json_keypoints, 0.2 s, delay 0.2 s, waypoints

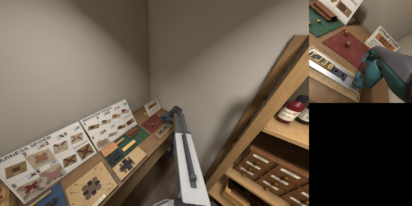R 742 -191 862, -1 0 -100, 86 51 0, 16, tips 17 23 104, 17 72 105, 6 36 87, -9 31 78, -18 32 70. Base. Camera 38 143 1628, 79 -25 -56, -30 -95 0
{"arm": {"points": [743.1, -190.7, 982.3, 726.8, -199.7, 862.4, 757.8, -181.3, 862.2], "thumb": [17.2, 23.3, 104.3], "index": [17.4, 72.4, 105.4], "middle": [6.3, 36.3, 86.9], "ring": [-8.6, 31.2, 78.4], "little": [-18.4, 31.8, 70.4]}, "base": [0.0, 0.0, 0.000]}

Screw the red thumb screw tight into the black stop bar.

{"arm": {"points": [827.0, -156.5, 982.4, 811.4, -165.4, 862.4, 842.3, -147.1, 862.4], "thumb": [17.1, 23.3, 104.6], "index": [16.9, 73.2, 105.3], "middle": [6.2, 35.5, 86.4], "ring": [-8.6, 31.1, 78.1], "little": [-18.1, 32.0, 70.9]}}
